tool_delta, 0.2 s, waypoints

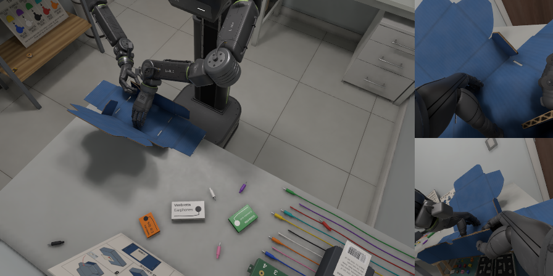R -262 889 749, 75 31 -59, -62 0 -78, 9, tips 13 32 102, 17 51 104, 3 55 105, -11 54 102, -23 55 92. L -234 927 642, -1 100 -3, 50 3 87, 81, tips 13 11 102, 17 -89 104, 3 -90 105, -11 -90 102, -24 -87 86. Base. Camera 1740, 3 86 50, 100 -3 0

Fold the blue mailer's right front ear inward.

R500505496494500502501t500501500i500500500m500502500r500501500l501501500 L499502513496500500492t501496501i500499500m501506503r500501500l500499500 B500500500
